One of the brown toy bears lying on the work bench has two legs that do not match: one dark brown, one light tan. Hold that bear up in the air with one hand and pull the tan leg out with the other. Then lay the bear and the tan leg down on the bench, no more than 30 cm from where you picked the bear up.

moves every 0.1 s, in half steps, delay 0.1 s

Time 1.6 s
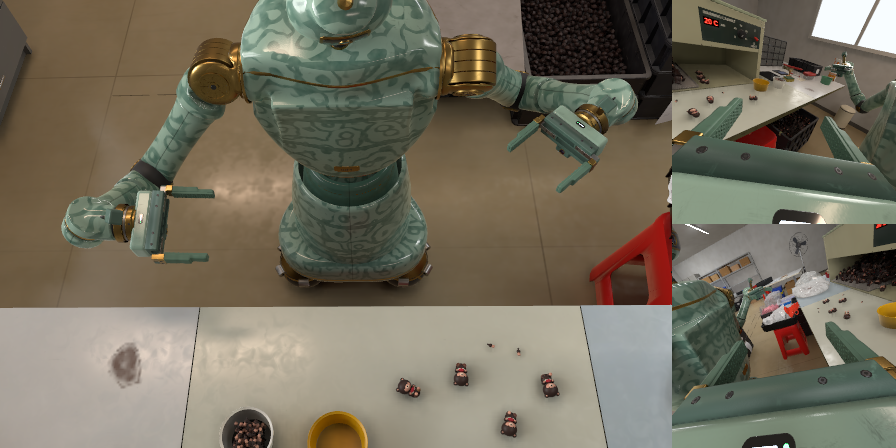C561 R434734381600507498497514401110e386778437 L582737407422507438438500578110e594778489

hold
R506498499500500502500 L499498496
R517494495499502504495 L498498489500500500494
R537490484500504510500 L496498475
R557488473501506516490 L494496459500500500483
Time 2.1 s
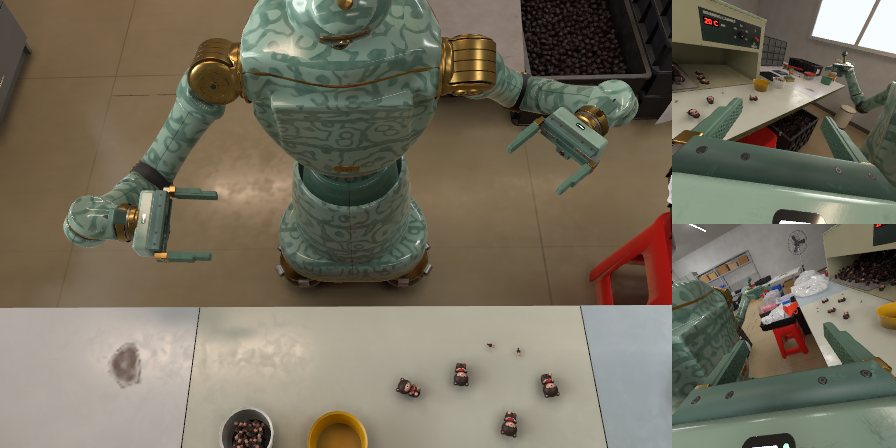C561 R438734380599510497496514401105e386777434 L581737404422507438438500578104e596778488

R577486462503508523500 L491494444
R591488452504510527489e518470424 L484494437500500500489
R596494446504510529500e525466417 L478492434
R596500442502512529490e531460418 L474490433500498498488
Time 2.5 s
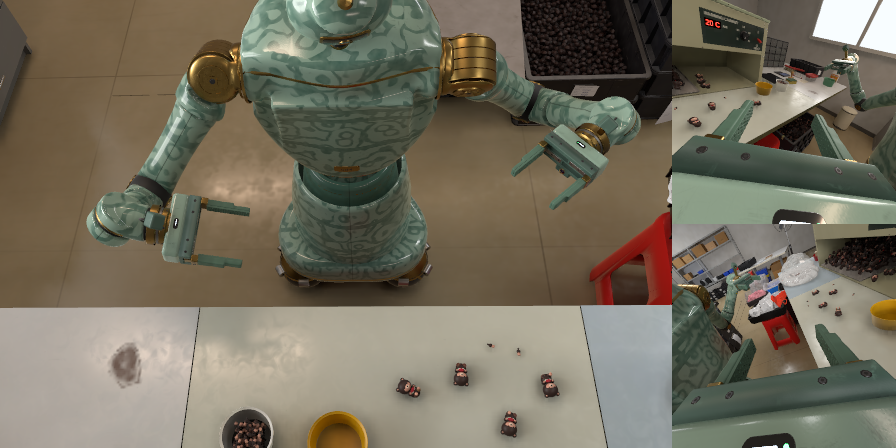C561 R456732370595529492488516402084e389771419 L578736391422507438438500579082e602778478

R593508440502512529500e535458422 L470490435503500494500
R591516439502512529490e540456425 L467490438506502491489
R587526437501512531500e545458430 L463492441508502489500
R585534434501512531490 L460492443508502487489
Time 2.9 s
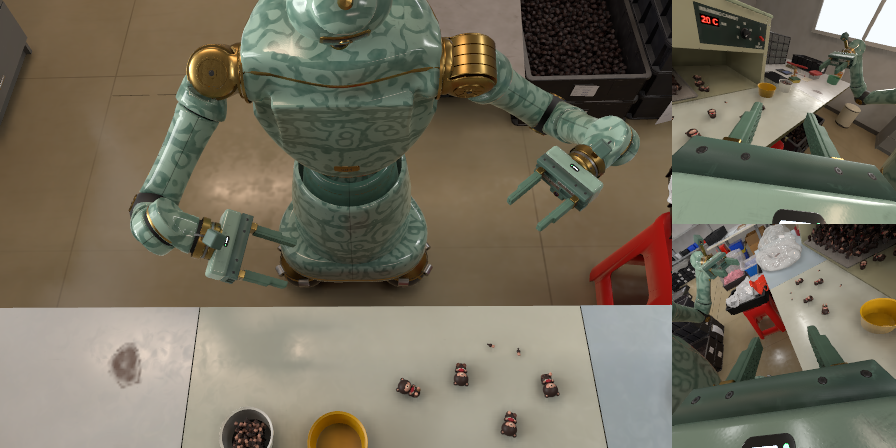C561 R475735357586548486477514404064e397762403 L571734378421514440439501580059e611774466

R581542434502512529500 L456492444508504487500
R577548433504512529490 L454492446508504487488
R571556434504512529500 L452492448508504487500
R567564438501512531500 L451492450506504485489
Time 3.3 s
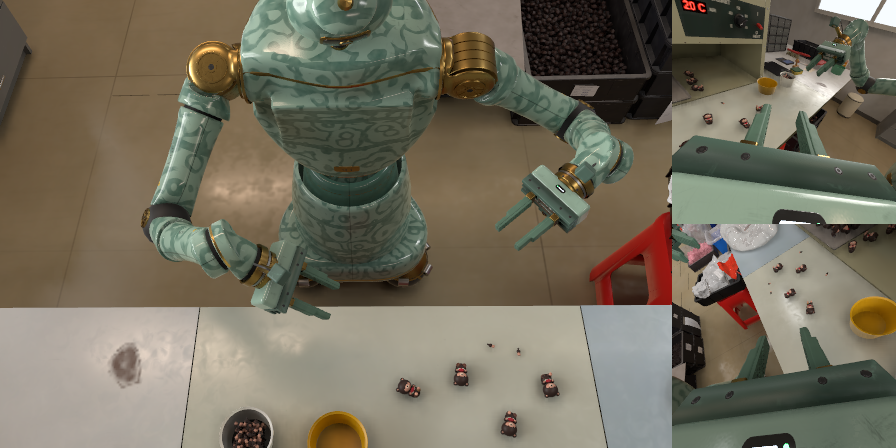C561 R491746343573566482468511406044e409753392 L561732366421525444442502582036e620763452

R564570439501510531500 L449494451506504487500
R562574441501510531500 L447496453508504487490
R559580447501512531500e570468477 L446498455508502487500e510446425
R554584452502512529500e572468481 L446498457506502485500e493464418
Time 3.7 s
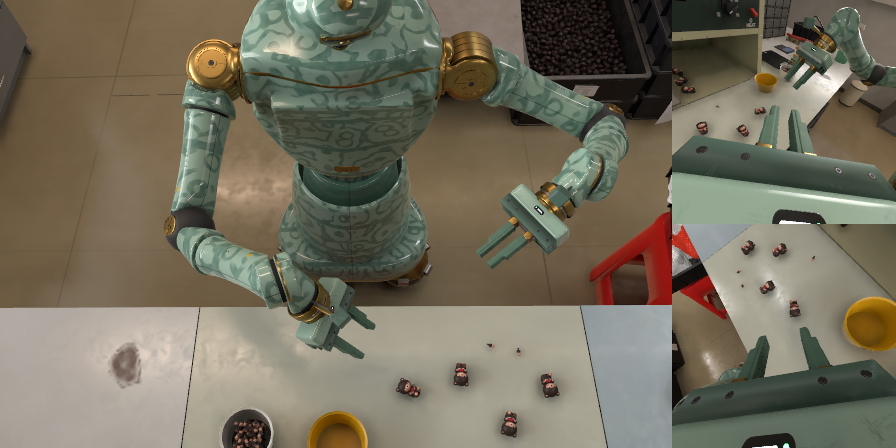C561 R506764329554582479459504409044e424746385 L548732355423538448445503584015e625750437

R549582459500510524500e569472487 L448498459506504487500
R546578467499506516500e563486496 L451502462506504489500
R536558479 L464502474505502493500
R520532491 L478500486
